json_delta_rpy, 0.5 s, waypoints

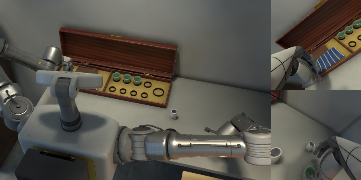R 433 -568 95, 1 0 -100, 95 -32 0, 61, tips 12 12 134, 26 89 136, 7 89 135, -11 43 71. L 610 284 163, -9 0 -100, -100 -1 9, 9, tips 17 -38 135, 24 -63 135, 6 -63 136, -11 -64 132. Base. Camera -555 -356 1382, 68 16 -72, 24 -97 2

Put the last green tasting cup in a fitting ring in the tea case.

{"right": {"position": {"x": -11.9, "y": -16.2, "z": -16.7}, "rotation": {"roll": 0.1, "pitch": 0.1, "yaw": -0.8}, "thumb": {"thumb_x": -0.2, "thumb_y": 0.1, "thumb_z": 0.0}, "index": {"index_x": 0.0, "index_y": 0.5, "index_z": 0.0}, "middle": {"middle_x": 0.0, "middle_y": 0.1, "middle_z": 0.0}, "ring": {"ring_x": 0.0, "ring_y": 0.0, "ring_z": 0.1}}, "left": {"position": {"x": 0.5, "y": -0.2, "z": -0.3}, "thumb": {"thumb_x": 0.1, "thumb_y": -0.1, "thumb_z": 0.0}, "index": {"index_x": 0.0, "index_y": -0.1, "index_z": 0.0}, "middle": {"middle_x": 0.0, "middle_y": 0.1, "middle_z": 0.0}, "ring": {"ring_x": 0.0, "ring_y": -0.2, "ring_z": 0.2}}, "base": {"forward": 0.0, "left": -0.1, "turn_left": 0.0}}
